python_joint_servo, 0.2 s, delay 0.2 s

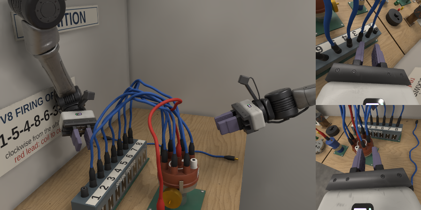R joints -21 38 -74 105 88 -26 70, -87 -10 217, -32 89 -33, 94 34 1, 22. L joints -57 32 0 87 66 -87 27, -182 363 163, -67 -56 -48, -69 71 14, 22. Torso joints 680. Base. Camera -856 -17 560, 91 22 -35, 24 -97 0
right.servo_j([-0.359, 0.667, -1.296, 1.839, 1.533, -0.450, 1.216])
right.gripper.move(0.022)
left.servo_j([-0.996, 0.556, 0.008, 1.521, 1.152, -1.519, 0.464])
left.gripper.move(0.022)
torso.move(0.680)
base.move(0.000, 0.000, 0.000)

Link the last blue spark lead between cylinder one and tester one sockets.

right.servo_j([-0.366, 0.654, -1.154, 1.977, 0.828, -0.654, 1.938])
right.gripper.move(0.030)
left.servo_j([-0.990, 0.529, 0.138, 1.732, 1.039, -1.403, 0.790])
left.gripper.move(0.029)
